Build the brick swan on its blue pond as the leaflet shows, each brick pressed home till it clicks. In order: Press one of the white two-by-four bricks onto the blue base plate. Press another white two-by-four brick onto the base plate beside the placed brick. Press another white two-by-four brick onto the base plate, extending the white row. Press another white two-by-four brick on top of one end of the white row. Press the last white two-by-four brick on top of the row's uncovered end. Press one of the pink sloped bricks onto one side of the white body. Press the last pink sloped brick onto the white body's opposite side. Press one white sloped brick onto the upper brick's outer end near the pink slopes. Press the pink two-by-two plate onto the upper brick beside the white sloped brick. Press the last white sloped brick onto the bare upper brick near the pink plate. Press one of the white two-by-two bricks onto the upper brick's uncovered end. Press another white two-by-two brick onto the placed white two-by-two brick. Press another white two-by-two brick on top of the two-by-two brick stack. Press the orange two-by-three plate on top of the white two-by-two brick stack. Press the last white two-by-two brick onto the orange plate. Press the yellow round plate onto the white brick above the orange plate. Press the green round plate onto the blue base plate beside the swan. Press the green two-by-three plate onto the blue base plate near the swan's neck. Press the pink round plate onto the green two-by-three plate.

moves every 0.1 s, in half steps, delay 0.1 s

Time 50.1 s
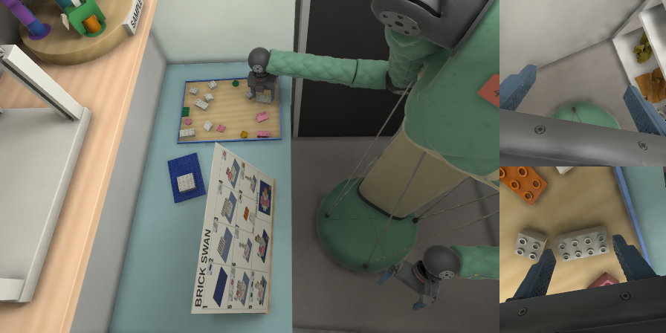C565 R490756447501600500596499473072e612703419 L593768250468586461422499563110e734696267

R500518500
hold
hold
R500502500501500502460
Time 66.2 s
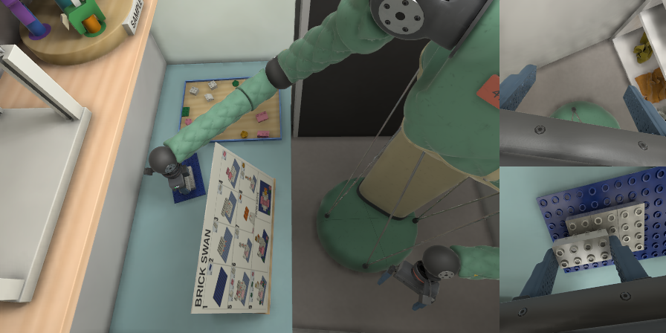C565 R412751348501600499473501596062e510695427 L593768250468586461422500563110e734696267

hold
hold
R500506500
R499510498
R500512500
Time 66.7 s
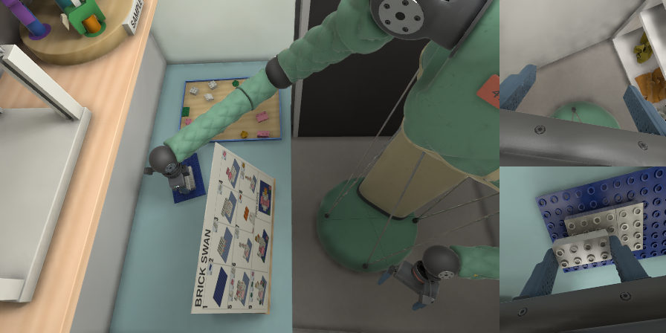C565 R412751349501600499473501596062e510695428 L593768250468586461422500563110e734696267

R502508499
R501504502
R500502500
R502502499
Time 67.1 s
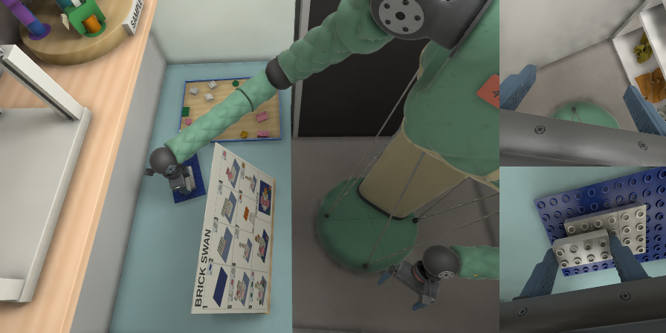C565 R412753349501600500473501596062e510695427 L593768250468586461422500563110e734696267

R503502497
R504502499
R505504502500500500500
R503508503
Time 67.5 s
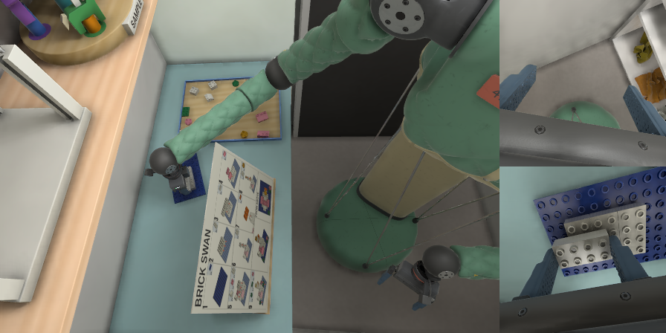C565 R412753348501600500473500596062e510695427 L593768250468586461422500563110e734696267

R503512501
R500518500
R500522500
R503526501
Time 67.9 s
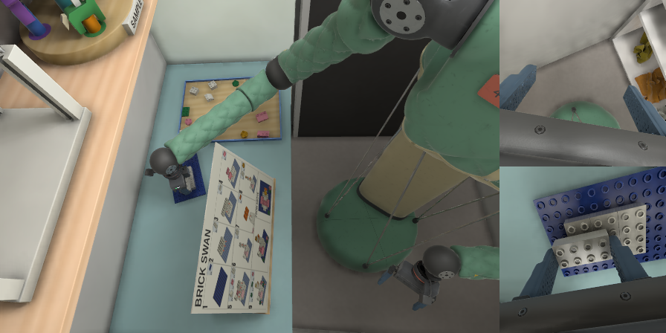C565 R412753349501600500473500596062e510695427 L593768250468586461422499563110e734696267

R503530501
R503526501
hold
R503516501
